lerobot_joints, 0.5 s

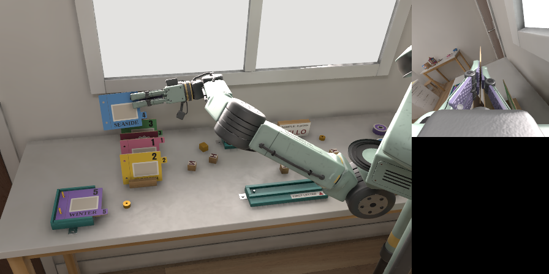R joints -33 118 107 94 143 95 98, 923 60 215, 70 70 -12, 60 -67 -44, 1. Torso joints 573. Base. Camera 183 800 815, 44 -68 -58, -83 -56 2
{"j1.pos": -32.9, "j2.pos": 118.3, "j3.pos": 107.1, "j4.pos": 94.2, "j5.pos": 142.9, "j6.pos": 95.5, "j7.pos": 98.3, "grip.pos": 1, "t1.pos": 573.4, "forward.pos": 0.0, "left.pos": 0.0, "turn_left.pos": 0.0}

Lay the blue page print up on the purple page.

{"j1.pos": -47.9, "j2.pos": 115.7, "j3.pos": 100.2, "j4.pos": 99.4, "j5.pos": 146.6, "j6.pos": 90.0, "j7.pos": 125.2, "grip.pos": 0, "t1.pos": 573.5, "forward.pos": 0.1, "left.pos": 0.1, "turn_left.pos": 0.0}
